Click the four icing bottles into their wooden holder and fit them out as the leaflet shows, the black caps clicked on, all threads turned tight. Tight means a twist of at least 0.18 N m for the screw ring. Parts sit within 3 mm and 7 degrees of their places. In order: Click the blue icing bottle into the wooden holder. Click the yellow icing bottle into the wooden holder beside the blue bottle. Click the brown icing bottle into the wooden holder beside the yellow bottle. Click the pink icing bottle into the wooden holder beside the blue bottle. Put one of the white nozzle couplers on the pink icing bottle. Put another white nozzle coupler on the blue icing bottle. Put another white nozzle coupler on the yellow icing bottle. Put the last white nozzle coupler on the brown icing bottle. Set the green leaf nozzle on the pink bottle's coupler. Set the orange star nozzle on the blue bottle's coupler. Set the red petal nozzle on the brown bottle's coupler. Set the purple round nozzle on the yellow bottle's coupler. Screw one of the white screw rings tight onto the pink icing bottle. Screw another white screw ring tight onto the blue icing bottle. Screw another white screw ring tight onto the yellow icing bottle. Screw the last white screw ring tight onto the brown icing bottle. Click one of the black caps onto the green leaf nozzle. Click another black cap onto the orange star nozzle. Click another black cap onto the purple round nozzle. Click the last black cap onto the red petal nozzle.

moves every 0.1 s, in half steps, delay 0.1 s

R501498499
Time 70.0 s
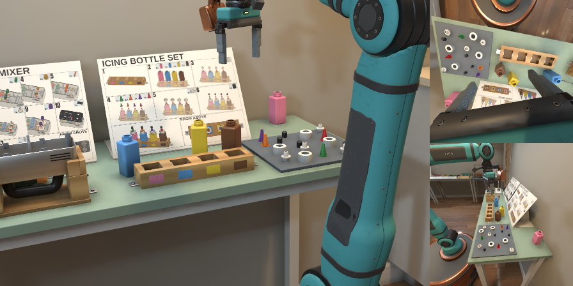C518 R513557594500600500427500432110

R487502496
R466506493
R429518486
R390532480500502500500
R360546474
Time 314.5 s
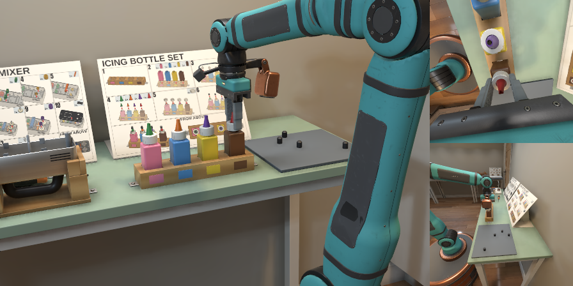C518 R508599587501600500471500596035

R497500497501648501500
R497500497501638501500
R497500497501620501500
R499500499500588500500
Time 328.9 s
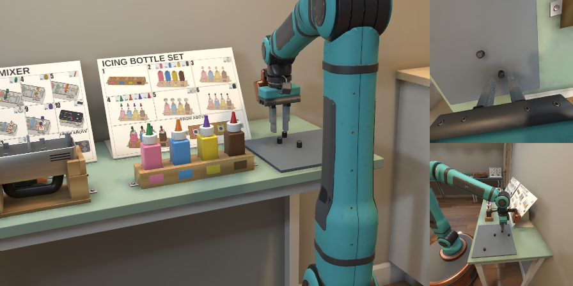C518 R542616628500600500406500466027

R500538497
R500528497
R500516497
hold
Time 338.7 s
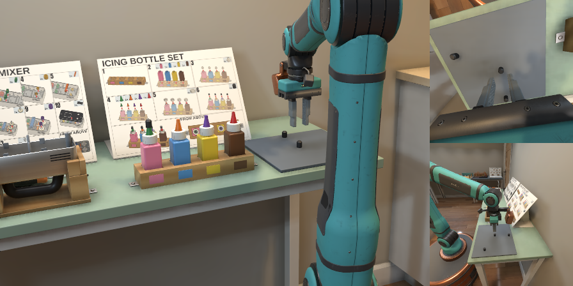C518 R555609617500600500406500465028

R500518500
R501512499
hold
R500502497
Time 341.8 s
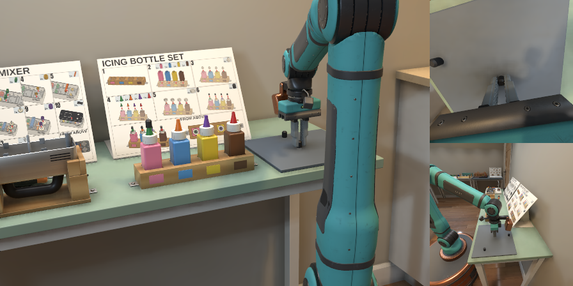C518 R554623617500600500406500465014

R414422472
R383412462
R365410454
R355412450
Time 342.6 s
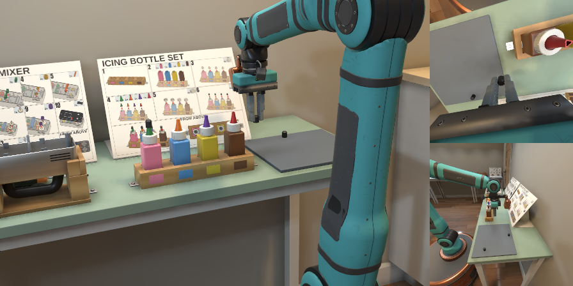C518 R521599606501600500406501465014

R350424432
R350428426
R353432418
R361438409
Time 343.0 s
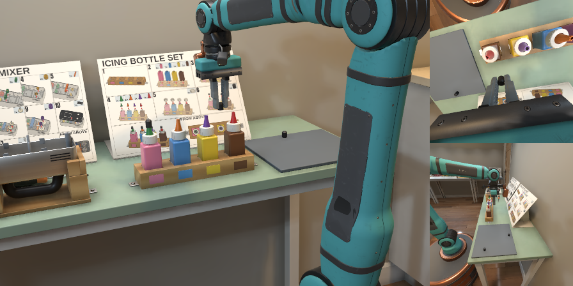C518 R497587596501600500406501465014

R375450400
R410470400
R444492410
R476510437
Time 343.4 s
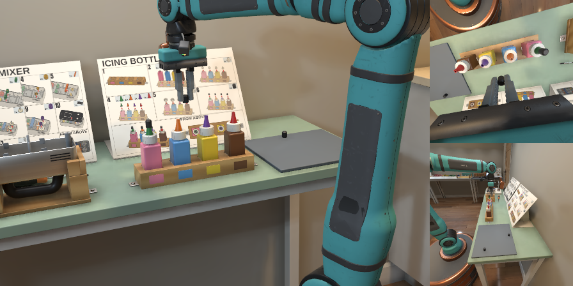C518 R476579582501600501406501465014

R492522465
R498524487
R500524494
R501518499
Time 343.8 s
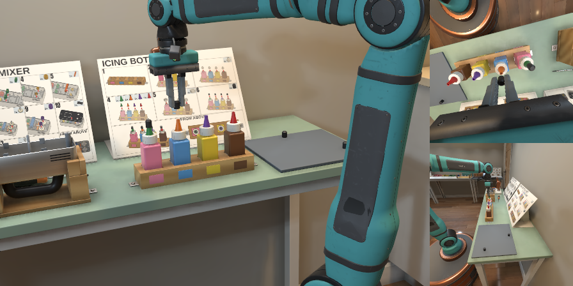C518 R473582574501600500406500465014

R501512499
hold
R501502499
hold
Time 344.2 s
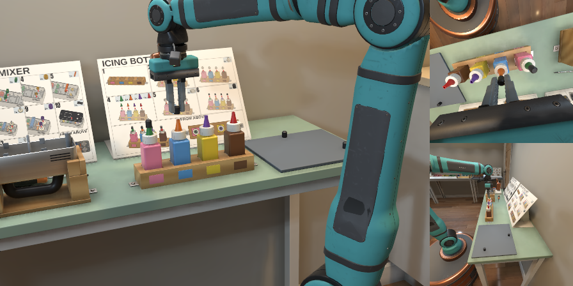C518 R473584574500600500406500465014

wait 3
R503498500
hold
hold
R503508500
R503518500
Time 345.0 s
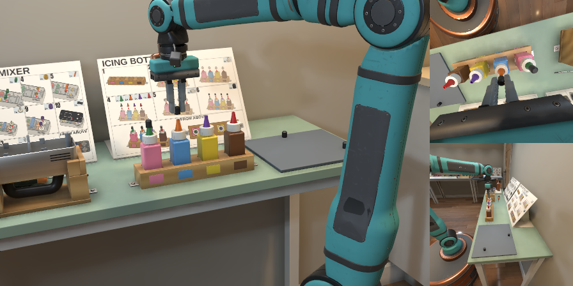C518 R473584574500600500406500465014

R503524500
R501524499
R501520499
R501518499
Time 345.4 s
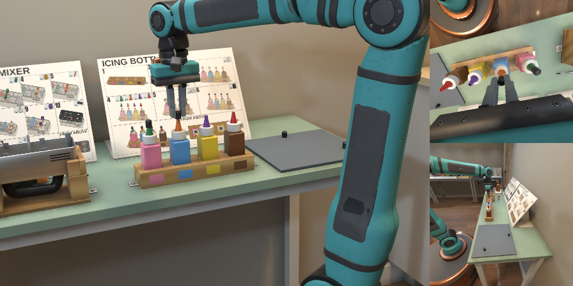C518 R473588574501600500406500465014

R501518499
R501518499
R501518499
R501522499
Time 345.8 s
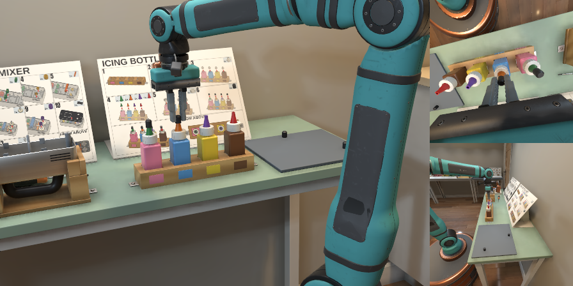C518 R473590574500600500406500465014

hold
hold
hold
hold
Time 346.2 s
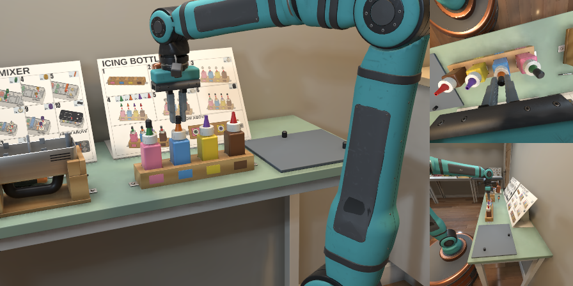C518 R473590574500600500406500465015

R501506499
R501496499
R501494499
hold
hold
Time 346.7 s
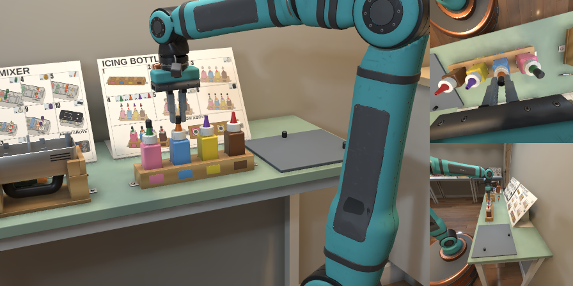C518 R473590574501600500406500465014

hold
R501494499500500500510
hold
hold
hold
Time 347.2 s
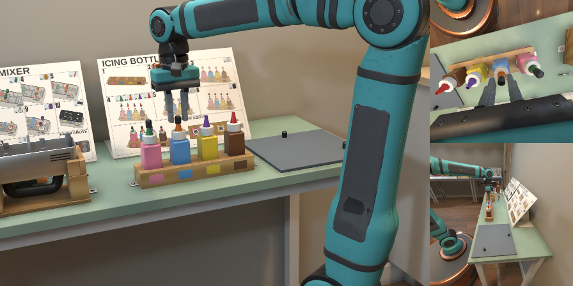C518 R473590574501600500406500465024

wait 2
R503478500
R507462504
R526452522
R553460546
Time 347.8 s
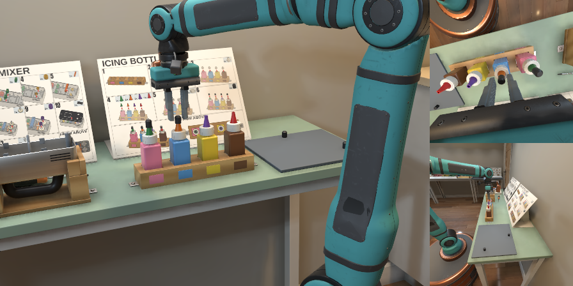C518 R473588574501600500406500465024

R588478579
R614496603
R630514618
R636524624
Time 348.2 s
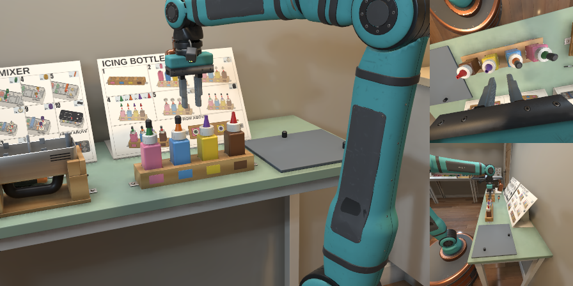C518 R484583584500600499406500465024

R638532625
R638538625501500499503
R639542624
R636546624
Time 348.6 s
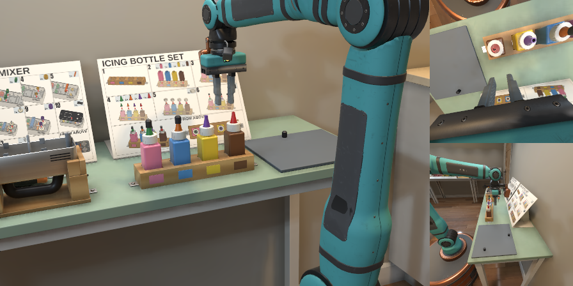C518 R505588604500600499406499465027

R638550622
R635554622
R632560620504500498500
R625562613
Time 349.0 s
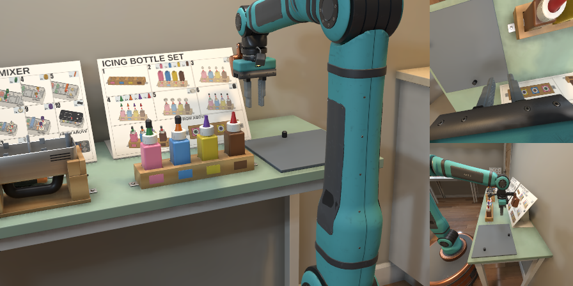C518 R526595623500600499406499465027

R605564592
R582562571
R548552542
R523542519
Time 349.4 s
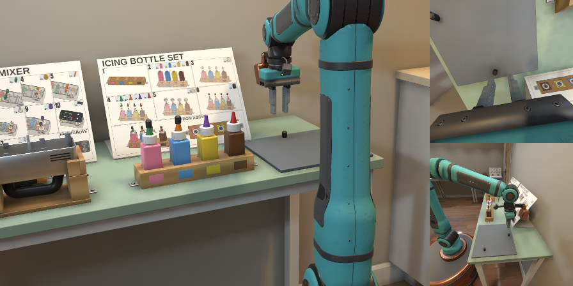C518 R545607641499600500406499465027

R506532505
R501524499
R501516499
R501510499
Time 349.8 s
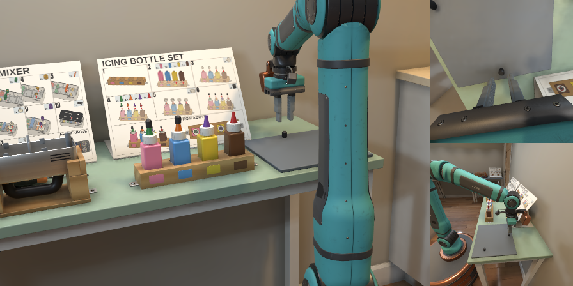C518 R547612642500600500406500465027

R501506499500500500500
R500502497
hold
hold
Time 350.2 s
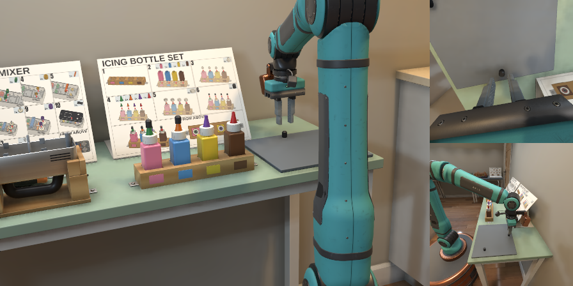C518 R547614642500600500406500465027

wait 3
R498496496
hold
hold
R500512497
R499526499
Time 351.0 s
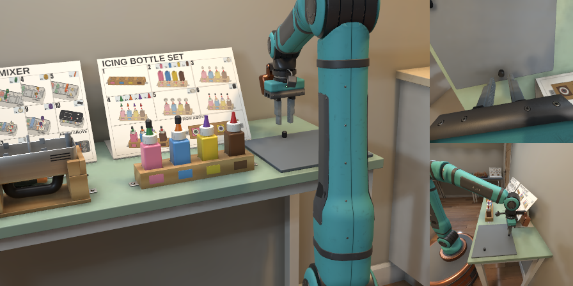C518 R547614642500600500406500465027

R499540499
R499544499
R500538497
R500530497
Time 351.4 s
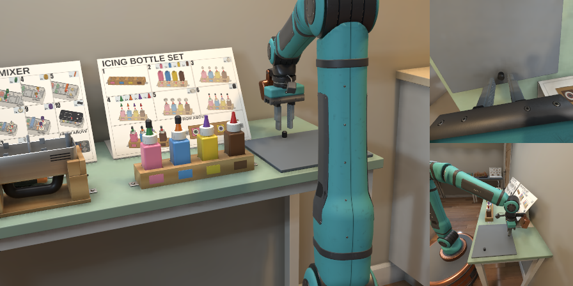C518 R547619642500600500406500465027

hold
R500508497
hold
R500498497500500500472
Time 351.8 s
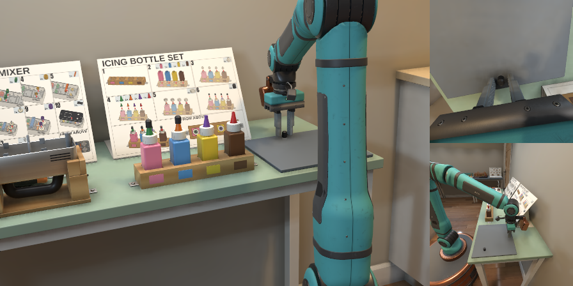C518 R547623642500600500406500465027

hold
hold
hold
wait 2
R495480493
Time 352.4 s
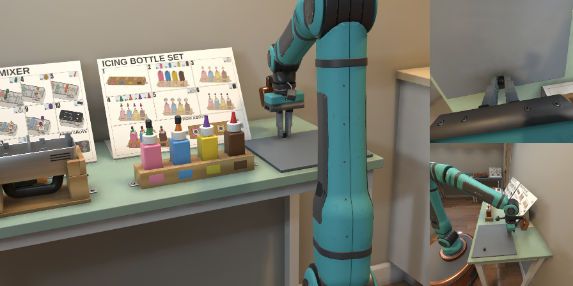C518 R547623642500600500406500465015

R487460482
R462432456
R436416427
R413404403
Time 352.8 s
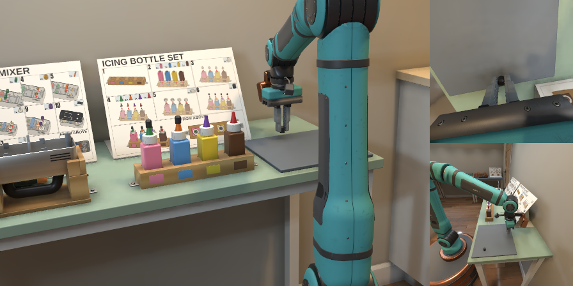C518 R544617639500600500406500465015

R401402389
R395404381
R392406378
R389408375
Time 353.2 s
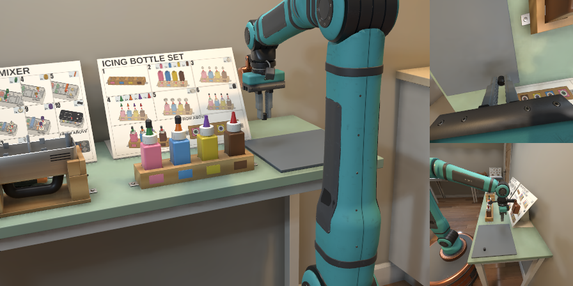C518 R528602622501600501406501465015

R388410374
R386414373
R385418371
R388426374
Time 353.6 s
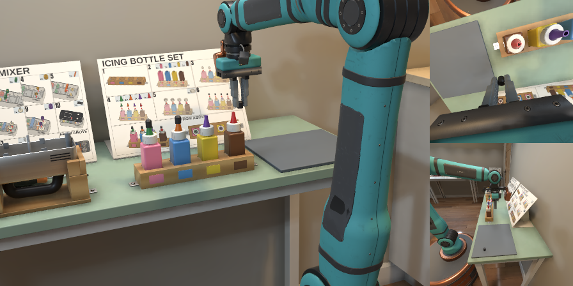C518 R510588603501600501406501465015

R394436379
R411458399
R432482420
R457506452
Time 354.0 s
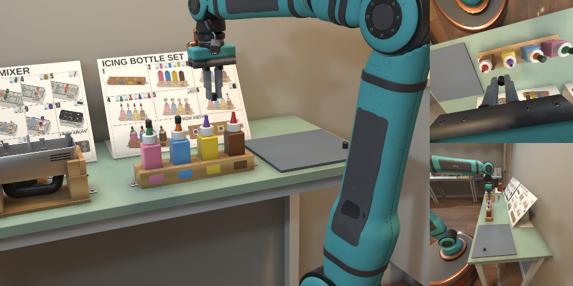C518 R494579584501600501406501465015

R479520475
R493524490
R500522497
R501516499
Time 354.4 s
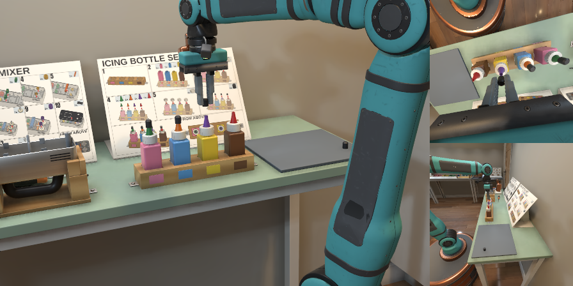C518 R490582580500600500406500465015

R501512499
hold
hold
hold
